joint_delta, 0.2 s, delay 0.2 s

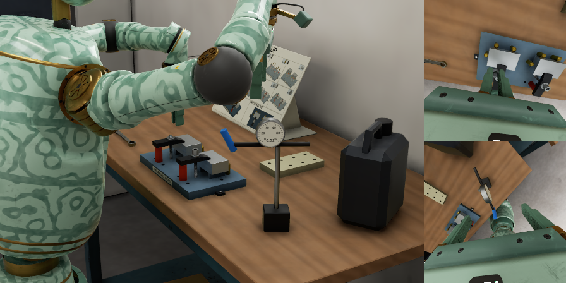R joints 149 67 -100 112 -120 148 -152, 396 -334 333, -1 0 -100, -61 -79 0, 110. L joints 98 35 -82 119 128 -119 -57, 439 114 119, 2 0 -100, -2 -100 0, 13. Torso joints 224. Base. Camera -329 -1454 716, 45 82 -35, 87 -49 -1

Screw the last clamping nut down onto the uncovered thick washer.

L504472476541489524574488 B500500500
